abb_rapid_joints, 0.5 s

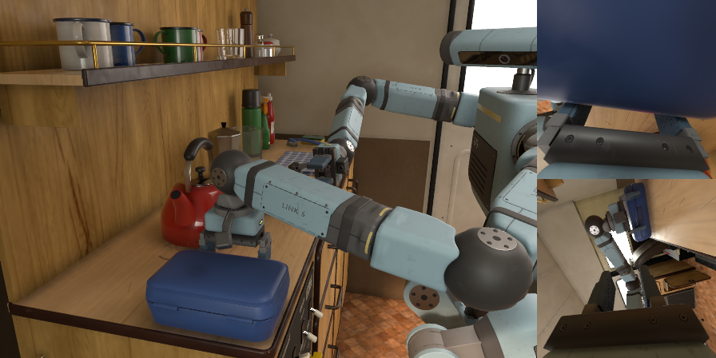R joints 100 5 -108 97 -44 -16 -121, 522 250 933, 18 98 -10, -10 -8 -99, 40. L joints 70 63 -61 87 81 -100 -70, 623 530 841, 0 -1 -100, 100 -1 0, 94. Torso joints 96. Camera 381 1182 1212, 25 -92 -29, -96 -27 0
T_ROB_R: MoveAbsJ [99.5,4.6,-108.5,96.5,-44.0,-15.9,-121.3], vmax, fine, tool0;
T_ROB_R: g_MoveTo 39.6;
T_ROB_L: MoveAbsJ [69.6,63.0,-61.1,86.6,80.6,-99.7,-70.1], vmax, fine, tool0;
T_ROB_L: g_MoveTo 94.0;
Set_torso [95.8];

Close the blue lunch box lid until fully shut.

T_ROB_R: MoveAbsJ [99.6,4.6,-108.5,96.6,-44.0,-15.9,-121.3], vmax, fine, tool0;
T_ROB_L: MoveAbsJ [71.0,63.0,-60.9,91.9,82.2,-102.0,-64.7], vmax, fine, tool0;
